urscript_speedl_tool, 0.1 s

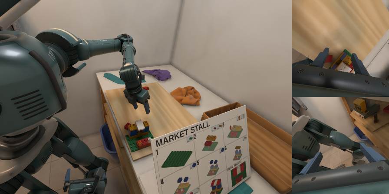R -199 580 282, -42 42 80, 89 35 28, 110. L 13 431 520, 29 95 14, 79 -15 -60, 66. Base. Camera 1361, 5 57 82, 100 -8 0

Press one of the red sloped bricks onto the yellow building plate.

speedl(in_tool([0.000, 0.000, 0.000, 0.00, 0.00, 0.00]), a=5) # right
rq_move(0) # right
speedl(in_tool([0.215, -0.091, 0.071, 0.15, -0.11, -1.75]), a=5) # left
rq_move(103) # left
set_base([0.000, 0.000, 0.00])
